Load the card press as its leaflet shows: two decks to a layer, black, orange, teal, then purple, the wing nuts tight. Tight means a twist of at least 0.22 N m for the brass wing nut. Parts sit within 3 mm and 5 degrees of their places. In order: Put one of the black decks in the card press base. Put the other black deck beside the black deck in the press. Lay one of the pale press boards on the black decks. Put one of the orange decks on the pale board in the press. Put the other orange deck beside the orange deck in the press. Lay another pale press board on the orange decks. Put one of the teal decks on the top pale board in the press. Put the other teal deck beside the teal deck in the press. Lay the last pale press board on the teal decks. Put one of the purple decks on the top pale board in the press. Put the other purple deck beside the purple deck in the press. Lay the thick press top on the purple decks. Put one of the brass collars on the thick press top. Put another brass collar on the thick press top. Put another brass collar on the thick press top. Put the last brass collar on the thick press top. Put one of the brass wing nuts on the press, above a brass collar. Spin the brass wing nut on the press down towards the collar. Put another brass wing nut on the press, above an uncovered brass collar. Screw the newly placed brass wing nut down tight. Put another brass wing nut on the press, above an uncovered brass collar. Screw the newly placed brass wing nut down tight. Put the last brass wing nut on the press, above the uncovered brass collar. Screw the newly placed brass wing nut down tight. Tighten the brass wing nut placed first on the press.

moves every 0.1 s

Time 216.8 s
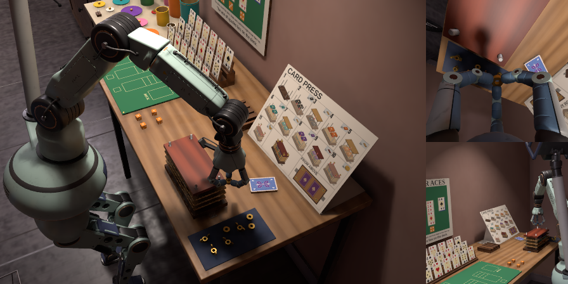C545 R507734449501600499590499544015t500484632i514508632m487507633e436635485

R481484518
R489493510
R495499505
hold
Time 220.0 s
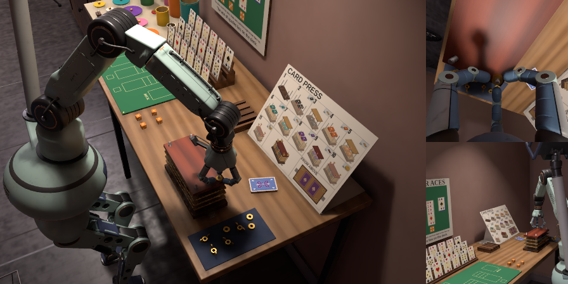C545 R502739454498600505590500543027t500478632i519510632m481511633e436634486

R503486497500506500500
R506486493500514500500
R512495487499522500500
R518509481498530500500
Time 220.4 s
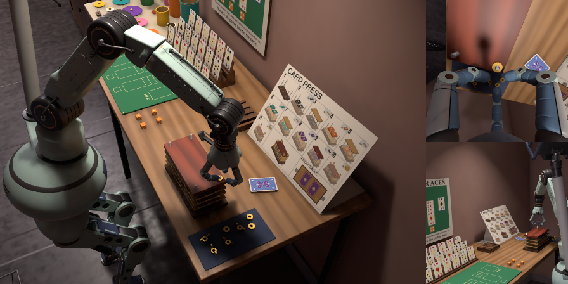C545 R506735449499600504598500519028t500478632i519511632m481511633e436635485

R522521477498535500500
R524527476498537500500
R525529476498537500500
R525530476498536500500
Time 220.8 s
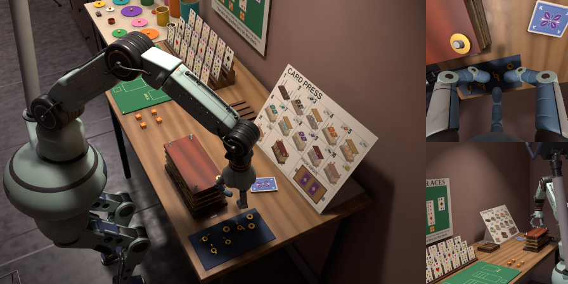C545 R516746439500600502594501465028t500478632i519511632m481511633e446646477

R524530477498531500500
R523530479498523500500
R518526484499514500500
R512520490
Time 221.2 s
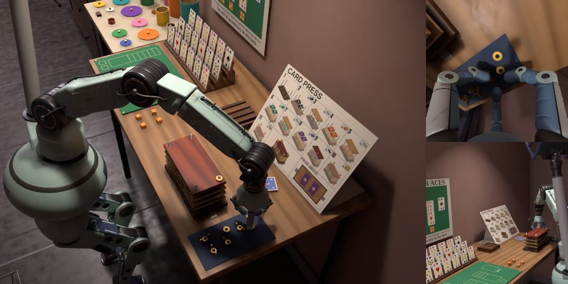C545 R525758431499600501579501439028t500478632i519511632m481511633e455661470

R506511495499502499500
R502504498
hold
hold
hold
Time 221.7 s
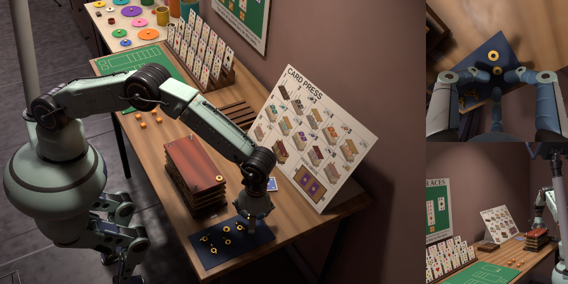C545 R526760430500600500579500438028t500478632i519511632m481511633e456664469

hold
R500503501
R501506501
R501511501
R500515502
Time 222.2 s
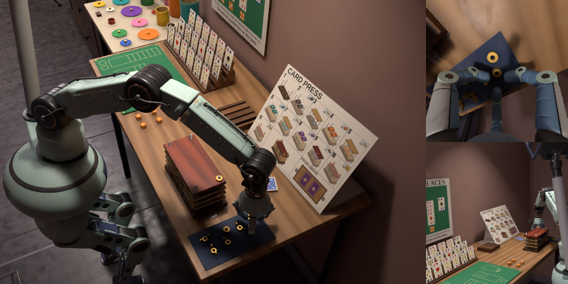C545 R526763430500600500579500438028t500478632i519511632m481511633e456665469

R500516502
R500514500
R500509500
R500505500
